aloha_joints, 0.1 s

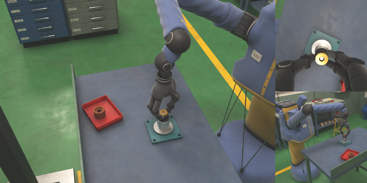R joints 124 18 -111 91 -81 32 161, 791 -30 982, 0 0 -100, 100 -3 0, 27, tips 0 -26 176, 15 23 178, -15 24 177. Torso joints 466. Base. Camera 1359 667 1886, -40 -64 -66, -82 57 -5
[2.168, 0.320, -1.933, 1.587, -1.412, 0.560, 2.804, 0.18, 0.000, -0.026, 0.176, 0.015, 0.023, 0.178, -0.015, 0.024, 0.177, 0.466, 0.000, 0.000, 0.000]

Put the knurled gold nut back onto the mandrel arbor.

[2.172, 0.320, -1.939, 1.589, -1.405, 0.564, 2.763, 0.19, 0.000, -0.028, 0.176, 0.015, 0.025, 0.178, -0.015, 0.026, 0.177, 0.466, 0.000, 0.000, 0.000]
